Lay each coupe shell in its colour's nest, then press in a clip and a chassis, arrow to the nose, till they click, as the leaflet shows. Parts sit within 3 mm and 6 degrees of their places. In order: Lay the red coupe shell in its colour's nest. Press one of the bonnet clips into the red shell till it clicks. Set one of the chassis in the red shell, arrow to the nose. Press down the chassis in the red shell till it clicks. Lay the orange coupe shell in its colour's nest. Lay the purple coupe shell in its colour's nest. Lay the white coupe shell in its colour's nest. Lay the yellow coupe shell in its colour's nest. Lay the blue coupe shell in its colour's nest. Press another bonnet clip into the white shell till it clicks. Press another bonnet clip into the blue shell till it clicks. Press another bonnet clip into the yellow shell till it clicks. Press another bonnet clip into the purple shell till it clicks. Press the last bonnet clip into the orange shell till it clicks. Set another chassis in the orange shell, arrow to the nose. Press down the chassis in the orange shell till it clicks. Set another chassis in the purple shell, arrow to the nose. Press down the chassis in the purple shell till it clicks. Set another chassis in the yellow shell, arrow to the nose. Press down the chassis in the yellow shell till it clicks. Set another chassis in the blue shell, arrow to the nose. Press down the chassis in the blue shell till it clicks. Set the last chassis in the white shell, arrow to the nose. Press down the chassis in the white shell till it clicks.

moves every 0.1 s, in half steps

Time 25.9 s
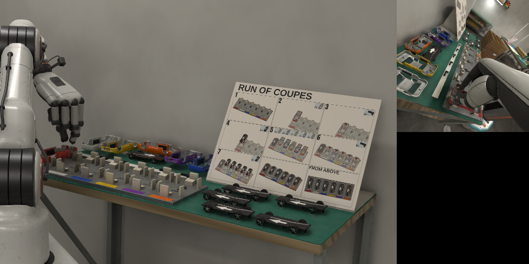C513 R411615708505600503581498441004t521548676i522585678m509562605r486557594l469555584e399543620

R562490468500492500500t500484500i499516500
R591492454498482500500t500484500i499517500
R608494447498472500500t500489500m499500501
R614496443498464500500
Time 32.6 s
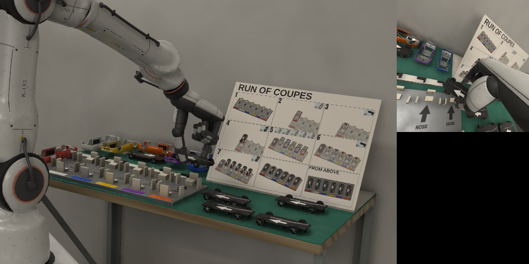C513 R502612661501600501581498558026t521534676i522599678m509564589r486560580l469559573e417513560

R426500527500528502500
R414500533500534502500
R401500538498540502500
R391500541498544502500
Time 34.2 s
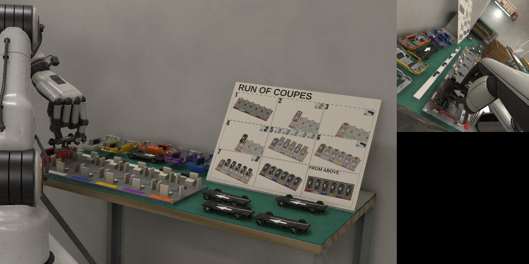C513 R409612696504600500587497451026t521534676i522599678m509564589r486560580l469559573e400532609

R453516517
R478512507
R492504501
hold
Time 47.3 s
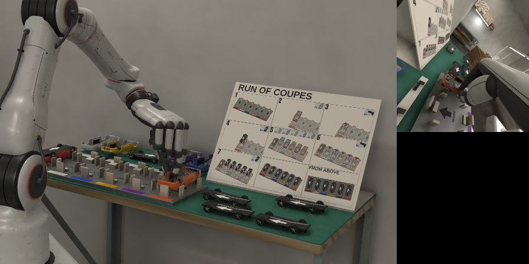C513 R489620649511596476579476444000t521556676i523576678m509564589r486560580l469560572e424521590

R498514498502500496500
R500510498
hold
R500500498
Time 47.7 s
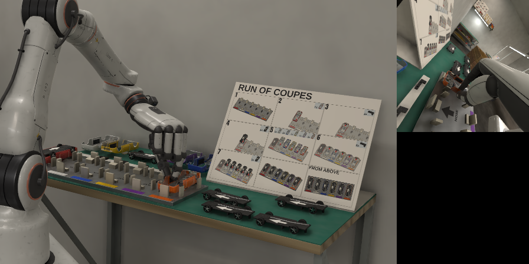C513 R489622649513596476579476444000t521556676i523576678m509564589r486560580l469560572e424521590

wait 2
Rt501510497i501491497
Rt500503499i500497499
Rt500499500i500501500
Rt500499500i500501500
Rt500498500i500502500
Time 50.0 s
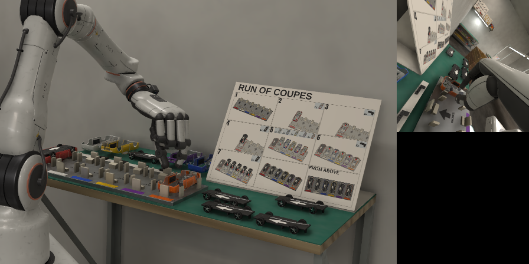C513 R489614653513596477579476444013t521542676i522591678m509562605r486557593l470555584e424521590

R510490593514498501500t500484500i499516500
R511496607520496501500
R513498609524496502500i500505500
R513496607528496500500
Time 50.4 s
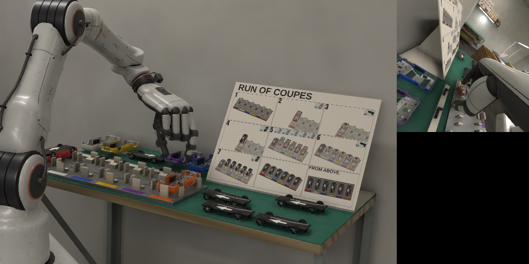C513 R491613675512599489580484443036t521527676i521606678m509562605r486557593l470555584e426527601

R513498609530494500500
R513498609530494500500
R513498609528496500500
R511498605524496500500
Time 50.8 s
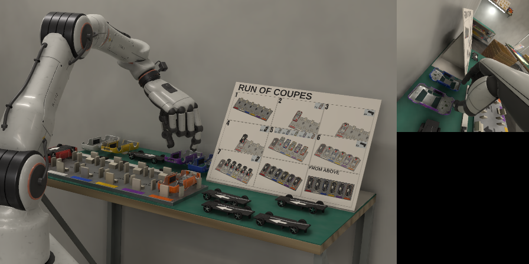C513 R494613700512599508582495443037t521526676i521607678m509562605r486557593l470555584e429535612

R512502597520496499500
R508510571
R505516542508498501500
R503510518
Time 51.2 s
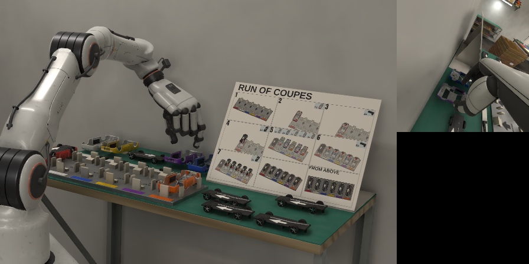C513 R496616717511598516583499444037t521526676i521607678m509562605r486557593l470555584e431546621

hold
hold
hold
R498508498502498498500
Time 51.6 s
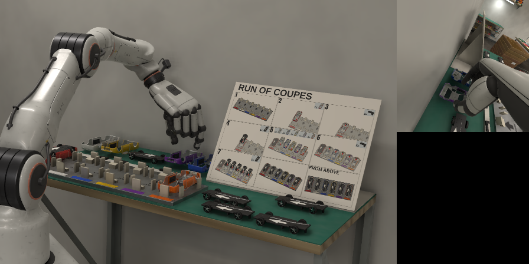C513 R496616718511598517583500444037t521526676i521607678m509562605r486557593l470555584e431546621

R498518498500496498500
R498522498
R500520498500498500500
R498520496
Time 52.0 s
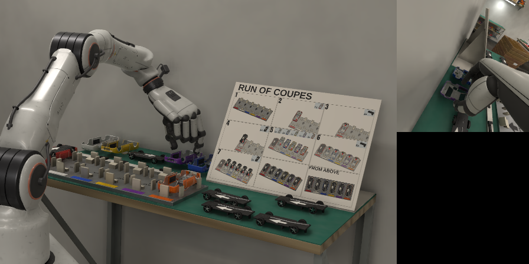C513 R496621718512598517584500446037t521526676i521607678m509562605r486557593l470555584e431545621

R500518496
R500512498
R500508498
R498504498
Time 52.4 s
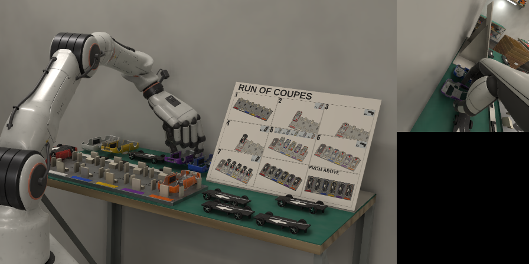C513 R496624718512598517584500446037t521526676i521607678m509562605r486557593l470555584e431546621

hold
hold
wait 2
Rt500504500i500498500
Rt500506500i500495500
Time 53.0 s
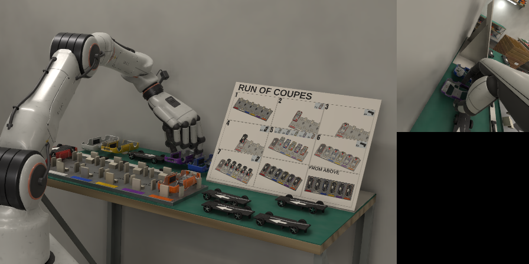C513 R496625718512598517584500446034t521528676i521606678m509562605r486557593l470555584e431546621

Rt500506500
Rt500501500i500499500
Rt501507499i501493499m500500499r500500499l500500499
Rt501514498i501486498m500499495r500500496l501500496
R500494496t502519496i502482496l501501496
R500474496m500500495r500500496l501501496
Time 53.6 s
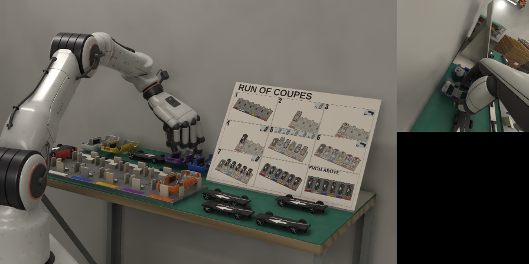C513 R496624718512598517584500446030t521531677i521603678m509561601r486557590l470556581e431546621

R498450494500498500500t501520496i502481496m500500495r500500496l501501496
R493430480498484498500r500500496
R488426463492466498500t501519496m500500496r499501496l500501497
R485440451488448495500m500500496r499501496l500501497
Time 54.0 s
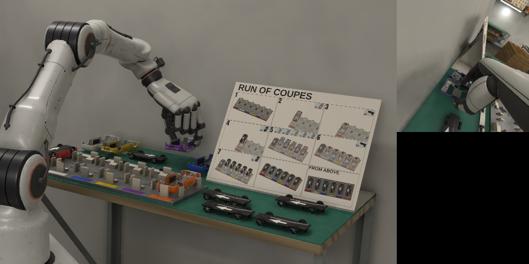C513 R495612714510598516590497457030t521531676i521603678m509562596r486557585l470557577e429537613

R483470449488440495500
R483490449488434497500m500501496r500501497l500501497
R483494449486430497500
R485496451488428497500m500501497r500502498l500501498
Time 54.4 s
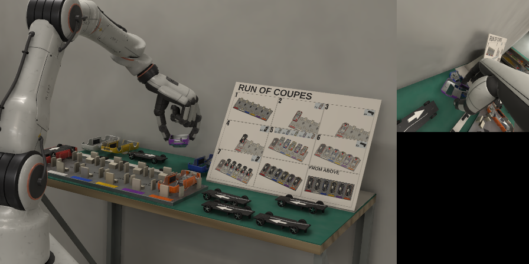C513 R491608703507599510600493506030t521531676i521603678m509563591r486558581l469559573e425522593

R485496453488428499500
R487496457490434501500
R490496463492442501500m500501500r499502499
R492498469494448504500
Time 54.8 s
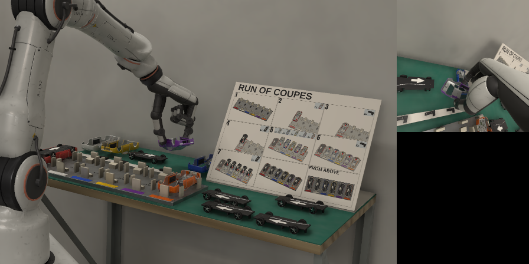C513 R488608694504600504584495554030t521531676i521603678m509563589r486560580l469559572e422516577

R494496472496452504500
R494496476496456504500
R494496476496458504500
R495498478496460504500
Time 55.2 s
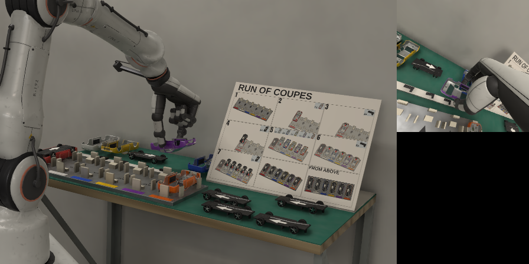C513 R486608688502600500560499580031t521531676i521603678m509564589r485561580l469559572e422515571

R495498478496460506500
R493498478496460508500
R493496478498460506500
R494496476498456508500
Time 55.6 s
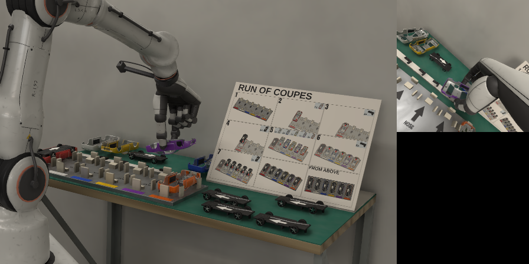C513 R485608683500600497534503594031t521531676i521603678m509564589r485561580l469559572e423514570

R494496474498452508500
R492498473495450510500
R490498469495444512500
R490498465495438512500
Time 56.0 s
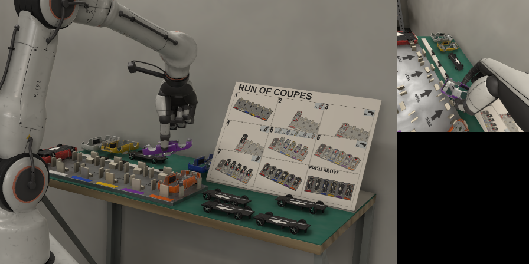C513 R483608677497600493495507600031t521531676i521603678m509564589r485561580l469559572e427515572

R489498459495434514500
R487498455495430516500
R485500451495428518500
R483502449493428520500
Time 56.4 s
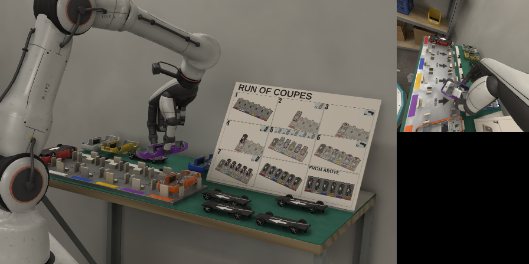C513 R480608667495599489445507584031t521531676i521603678m509564589r485561580l469559572e436519578

R483508445493430520500
R484518443495436520500
R487530457495458516500
R493538480496484508500
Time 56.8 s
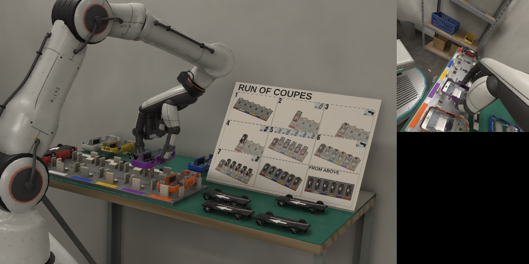C513 R476612656491598484414500551031t521531676i521603678m509564589r485561580l469559572e442523584

R497528492496496504500
R498510496
hold
hold
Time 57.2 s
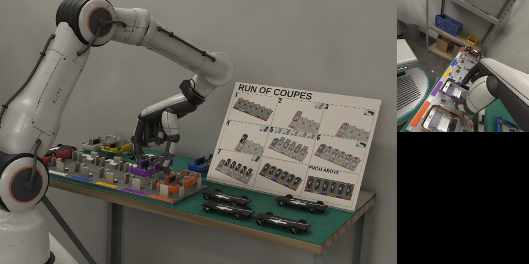C513 R476616655490598482413500550031t521531676i521603678m509564589r485561580l469559572e444524585

R500508496498500500500
R500518496
R500522496
R500518496
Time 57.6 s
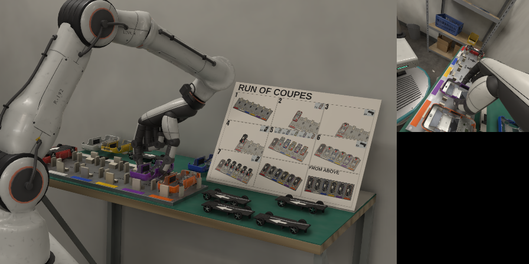C513 R476619655490598481413500550031t521531676i521603678m509564589r485561580l469559572e445525586

R500514496
R498510498
R498506498
R500500498502498500500
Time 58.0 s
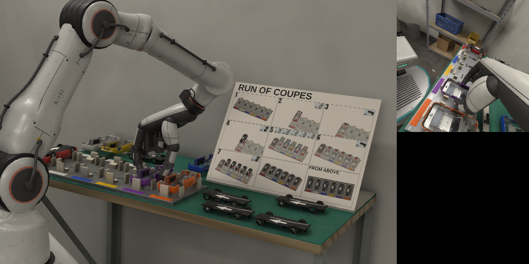C513 R476622655489598481413500550031t521531676i521603678m509564589r485561580l469559572e445525586

hold
hold
R498498498t500515497i502486498
Rt500505499i501495499
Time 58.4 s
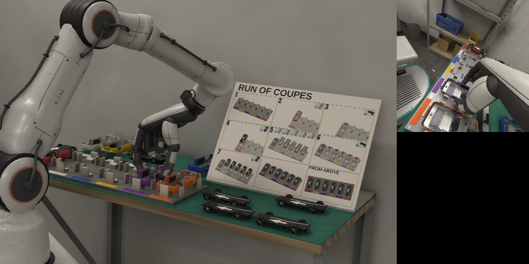C513 R476622655490598481413500549031t521531676i521603678m509564589r485561580l469559572e446525586

Rt500499500i500501500
hold
Rt501498500i500501500
Rt500498500i500502500
Rt500498500i500502500
hold
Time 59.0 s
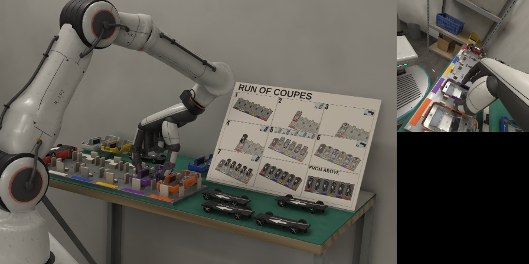C513 R476622655490598481413500549036t521528677i521607678m509564589r485561580l469559572e445525586

R500494498t500498500i500499500m500498507r500499502l501498505
R500476498i500499500m500499508r501497509l500498505
R498458498m500500508r501498506l500497508
R498466496i500501500m499500508
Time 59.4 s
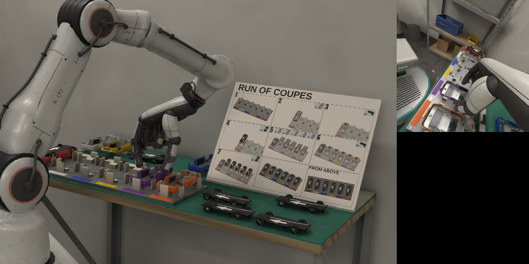C513 R476617655490598482413500549037t521526677i521606678m509563598r486558587l469556579e444524585

Rm499499507r499500503l501501504
R500498498m500499505l501500502
Rm500500503l501500502
R498496502r500500503l500500502
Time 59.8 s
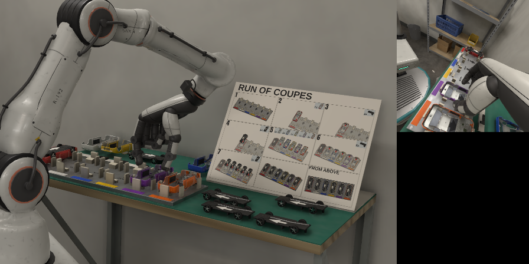C513 R476616655490598481413500549037t521526677i521607678m509562605r486558590l469556583e444524585

R489486515r500500503l501500502
R480476535r500500503
R462480566504502496500r500499502l501499501
R448492591508502495500
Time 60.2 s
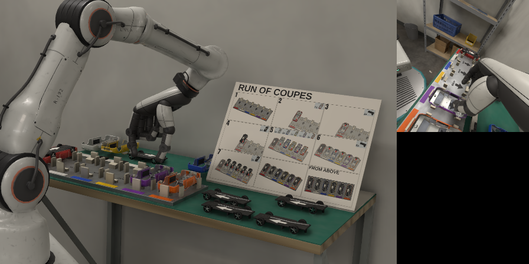C513 R470613666491598483413500550037t521526677i521608678m509562605r486557593l470555585e443525588

R439496604512502493500
R437498608515502491500
R437496608519502491500
R437498608521502491500
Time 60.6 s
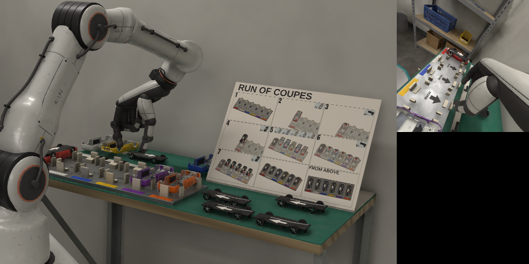C513 R457613690497600491414502551037t521526677i521608678m509562605r486557593l470555585e439527596

R439498606521502489500
R439498606523502489500
R439498606523502491500
R439496606521504491500
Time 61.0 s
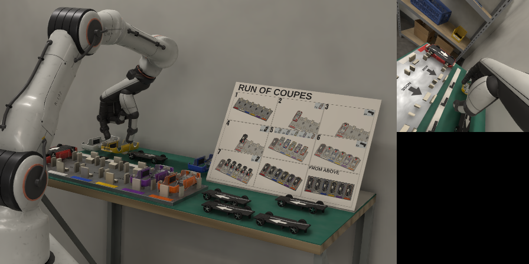C513 R445613715504600503415501552037t521526677i521608678m509562605r486557593l470555585e435531604

R439498608521504491500
R439498608521502491500
R441500605518500493500
R446502597514500495500
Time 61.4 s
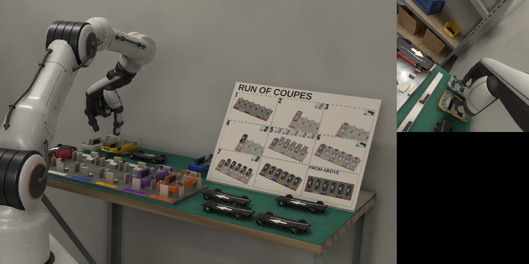C513 R432613738510599513415501553037t521526677i521608678m509562605r486557593l470555585e431539615

R459512572510502497500
R475518545508502499500
R491510519
R498502504
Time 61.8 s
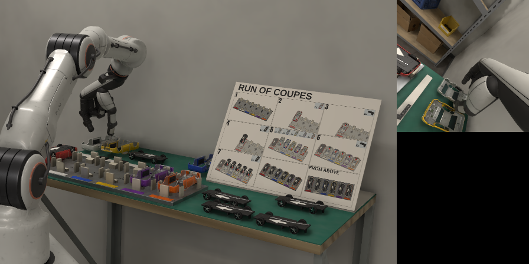C513 R427616747511598516416501554037t521526677i521608678m509562605r486557593l470555585e429546622

hold
hold
R498506500502498500500
R496516502502498498500
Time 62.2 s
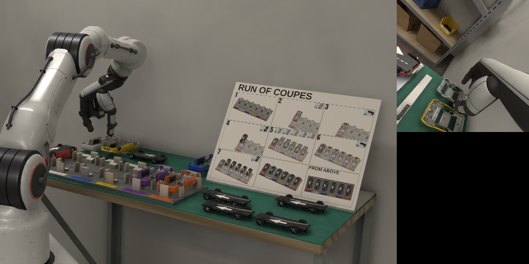C513 R427617748511598517415500553037t521526677i521608678m509562605r486557593l470555585e429546622

R496524500502498498500
R496522500
R496518500502500500500
R496516500
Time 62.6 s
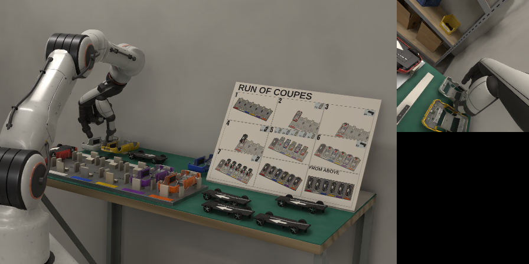C513 R426622748511598518415500553037t521526677i521608678m509562605r486557593l470555585e428546623

R498512498
R498508498
R498504498
hold
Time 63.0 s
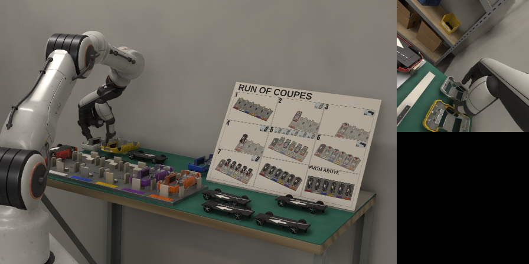C513 R426624748511598518415500553038t521526677i521608678m509562605r486557593l470555585e428547623

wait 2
Ri500496500
hold
Ri500496500
Ri500496500
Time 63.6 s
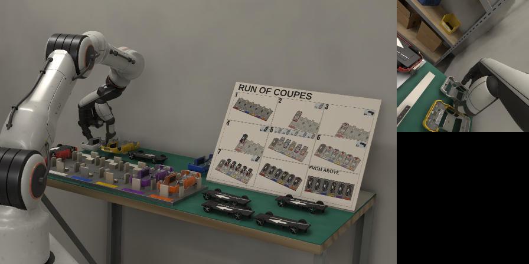C513 R426624748511598518415500553036t521526677i522604678m509562605r486557593l470555585e428547623

Ri500496500
Rt501502500i499500500
Rt501507499i500496499m500500499r500500499l500500498
Rt501514498i501489498m500500495r500500496l501500496
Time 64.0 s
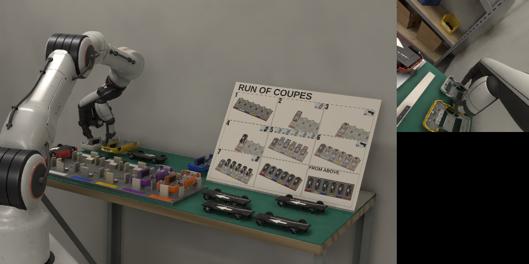C513 R426624748511598518415500553034t521527676i521602678m509562605r486557593l470555585e428547623

Rt501519497i502483497r500500496
Rm500500495r500500496l501501496
R500484496t501519497i502482496m500500496r500500496l501501496
R500460496m500500496r500501496
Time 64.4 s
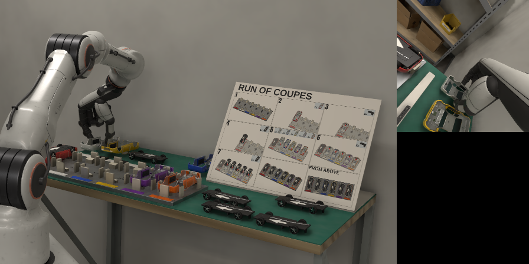C513 R426624748511598518415500553031t521529676i522601678m509562599r486557588l470556579e428546623

R497434480m500500496r500501496l500501497
R495418450m500500496r500501496l500501497
R493432419500498500500m500500496r500501496l500501497
R490462399m500500496r500501497l500501497
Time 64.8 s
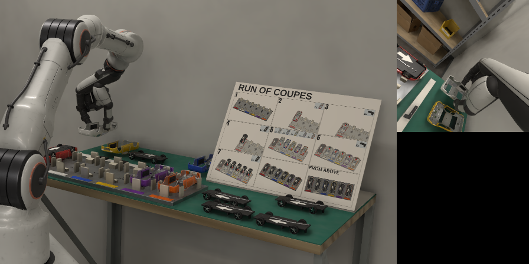C513 R425609739511597519415499552031t521529676i521601678m509562593r486558583l470557575e426535613

R489490389
R489498381498498500500m500501497r499502498l500501498
R488498375496496502500
R486498371
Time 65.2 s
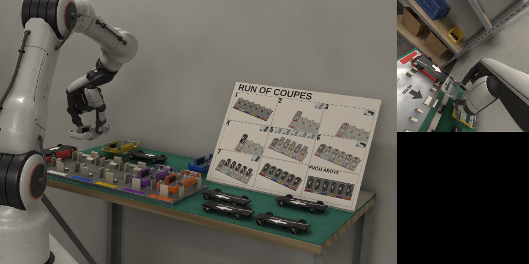C513 R423608714511597520414499551032t521529676i521601678m509563589r486560580l469559573e422521591

R486502375m500501499r500502499l500501500
R489514381496498500500
R490526399
R494536437
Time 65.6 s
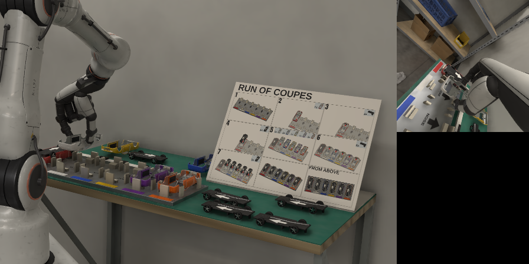C513 R420611689510597521414498550032t521529676i521601678m509564588r486561579l468560572e417514570

R498538472
R501524492
hold
R500498498
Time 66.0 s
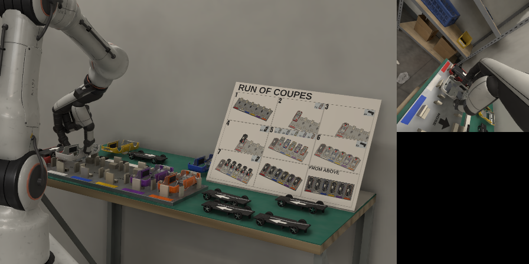C513 R420616686510598519413499550032t521529676i521601678m509564588r486561579l468560572e417514570

hold
R500502498500498500500
R500510500
R500516500500498500500
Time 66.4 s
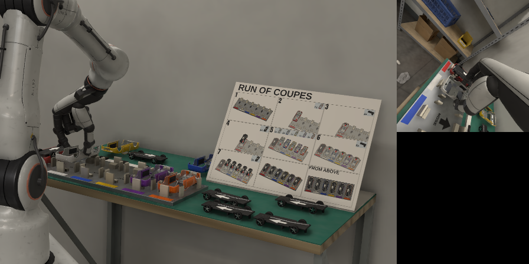C513 R420618686510598519413499549032t521529676i521601678m509564588r486561579l468560572e418514571

R500520500
R500518500500498500500
R500514498
R500508498
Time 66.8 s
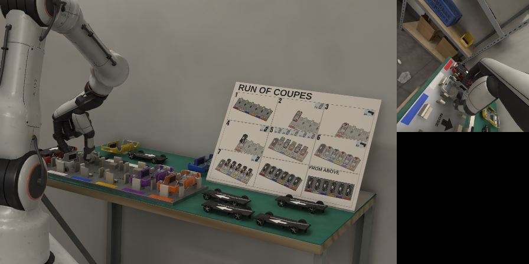C513 R420622686510598518412500548032t521529676i521601678m509564588r486561579l468560572e418515573

hold
R500500498
hold
hold
Rt501512498i501488498
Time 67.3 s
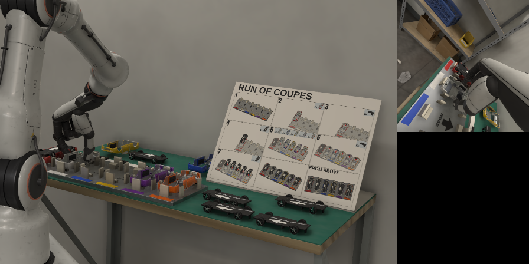C513 R420622686510598518412500548032t521529676i521601678m509564588r486561579l468560572e418515573

Rt500503500i500497500
Rt500499500i500501500
Rt500498500i500501500
Rt500498500i500502500
Rt500498500i500502500
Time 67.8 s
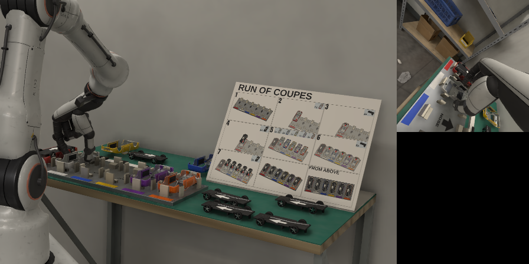C513 R420622686510598518412500548036t521526677i521604678m509564588r486561579l468560572e418515573

Rt500498500i500502500
Rt500499500i500502500m500499503r500499502l500499502
Ri500502500m500499508r500496505l501497504
Rt500501500m500499508r500497509l501497508
R500492498m500500509r500499506l501499504
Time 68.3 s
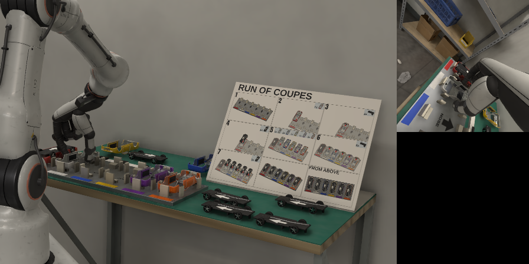C513 R420622686510598518412500548038t521525677i521606678m509562596r486558585l469557577e418515573

R500470498m500500508r500500504l501500502
R500458498m500499507r500500503l501500502
R500470498m500500503l500500502
Rm500500502r500500503l500500502
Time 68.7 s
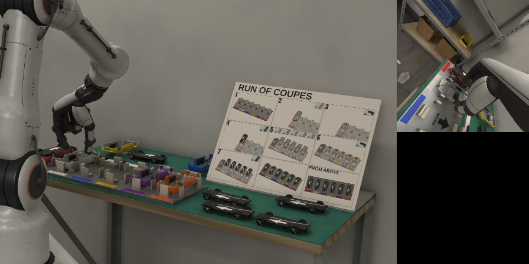C513 R420616686510598519412500548037t521526677i521607678m509562604r486558590l469557581e418514571

Rr500500503l500500502
Rl500500502
R504494502r500499502l501500502
R511486517l501499501
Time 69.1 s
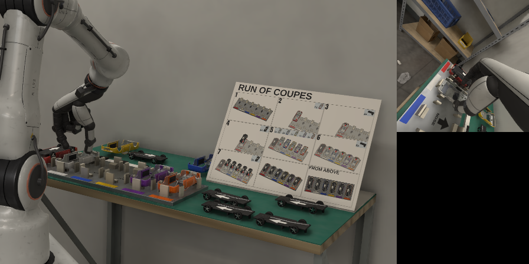C513 R420616687510598519412500548037t521526677i521607678m509562605r486557593l469557583e418514571

R520480539l501499501
R536484572l500499501
R546492595
R553498606
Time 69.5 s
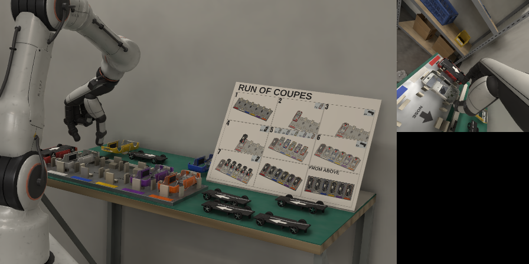C513 R427613701510598518412500548037t521526677i521607678m509562605r486557594l470555584e422518584

R553498608
R553500608502502500500
R553500606
R550500597504502498500
